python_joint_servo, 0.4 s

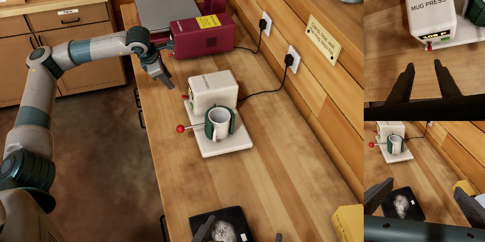R joints 77 33 -35 132 -104 90 28, 542 -46 1233, 52 65 -56, 82 -55 12, 128. L joints 122 90 -106 109 -102 88 15, 517 638 1061, 36 19 -91, 0 -98 -20, 42. Torso joints 685. Camera 383 -273 1889, 12 64 -76, 97 -23 -4
right.servo_j([1.349, 0.576, -0.619, 2.304, -1.813, 1.565, 0.490])
right.gripper.move(0.128)
left.servo_j([2.132, 1.563, -1.858, 1.898, -1.782, 1.536, 0.270])
left.gripper.move(0.042)
torso.move(0.685)

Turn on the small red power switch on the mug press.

finish()
